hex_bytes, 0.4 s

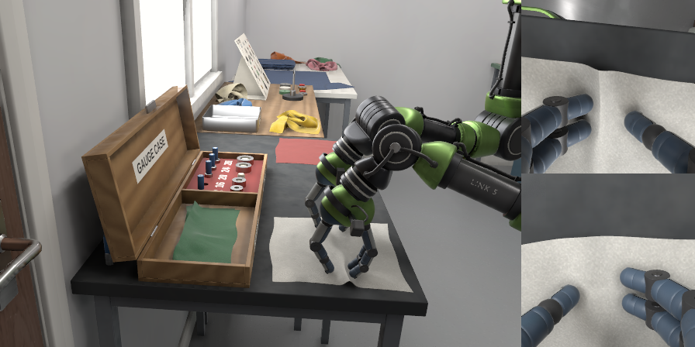R 168 446 871, 0 100 0, 100 0 -5, 32, tips 0 -32 146, 12 18 147, -12 18 147. L 157 446 701, 1 100 0, -100 1 6, 25, tips 0 22 145, 12 -20 147, -12 -20 147. Base. Camera 464, 1 36 93, 100 -3 0

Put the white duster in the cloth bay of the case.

8018387FF800800800D208007F07F68007998008007998007FF7C57FD800800800EA78007C8803800845802800845803800800800
